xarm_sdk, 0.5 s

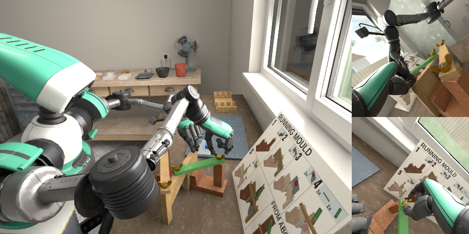R 574 17 1013, 2 1 -100, 99 -10 2, 16, tips 15 25 124, 15 69 126, 6 44 74, -10 41 64, -21 40 58. L 495 101 976, 32 -58 -75, -29 70 -65, 0, tips 17 -53 120, 26 -56 127, 7 -52 126, -10 -41 63, -21 -40 56. Base. Camera 437 -600 1413, 0 92 -40, 100 -2 -6
right.set_servo_cartesian([573.5, 16.7, 1012.5, 179.0, -0.8, 84.2])
right.set_gripper_position(140)
right.move_thumb(15.3, 25.4, 124.3)
right.move_index(15.4, 68.6, 125.7)
right.move_middle(6.5, 43.8, 74.1)
right.move_ring(-9.7, 40.6, 64.4)
right.move_little(-21.4, 39.7, 58.2)
left.set_servo_cartesian([494.5, 101.1, 975.8, -139.1, 3.3, -155.0])
left.set_gripper_position(0)
left.move_thumb(17.2, -53.1, 120.3)
left.move_index(25.7, -56.3, 127.0)
left.move_middle(6.6, -52.5, 126.0)
left.move_ring(-9.6, -40.9, 62.9)
left.move_little(-21.4, -39.6, 56.4)
base.move(0.0, 0.0, 0.0)

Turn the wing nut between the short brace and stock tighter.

right.set_servo_cartesian([575.4, 17.5, 1029.9, 179.1, -0.9, 85.0])
right.set_gripper_position(144)
right.move_thumb(14.9, 25.8, 124.3)
right.move_index(14.6, 69.0, 125.4)
right.move_middle(6.4, 43.8, 73.8)
right.move_ring(-9.7, 40.6, 65.1)
right.move_little(-21.4, 38.7, 59.3)
left.set_servo_cartesian([494.6, 100.0, 964.9, -140.0, 2.9, -155.3])
left.move_thumb(15.1, -48.3, 122.3)
left.move_index(22.9, -48.9, 124.3)
left.move_middle(6.1, -46.2, 123.5)
left.move_ring(-9.6, -41.0, 63.1)
left.move_little(-20.9, -39.6, 55.7)
base.move(-0.1, 0.0, 0.0)
